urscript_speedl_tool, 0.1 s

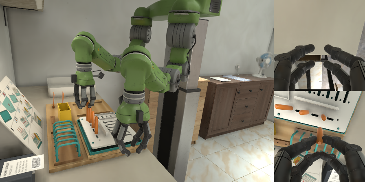R -206 290 720, -1 100 0, 66 1 -75, 7, tips 19 -10 146, 18 12 146, -18 6 146, -18 -4 146. L 3 318 474, 0 100 0, 90 0 44, 18, tips 18 16 146, 18 -17 147, -18 -17 147, -18 17 147. Base. Camera 1274, 2 28 96, 100 -7 0

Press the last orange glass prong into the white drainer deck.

speedl(in_tool([0.042, 0.180, 0.068, 0.00, 0.00, 0.00]), a=5) # right
rq_move(255) # right
set_thumb([0.000, 0.000, 0.000]) # right
set_index([0.000, 0.000, 0.000]) # right
set_middle([0.000, 0.000, 0.000]) # right
set_ring([0.000, 0.000, 0.000]) # right
speedl(in_tool([0.000, 0.000, 0.000, 0.00, 0.00, 0.00]), a=5) # left
rq_move(220) # left
set_thumb([0.000, 0.000, 0.000]) # left
set_index([0.000, 0.000, 0.000]) # left
set_middle([0.000, 0.000, 0.000]) # left
set_ring([0.000, 0.000, 0.000]) # left
set_base([0.000, 0.000, 0.00])
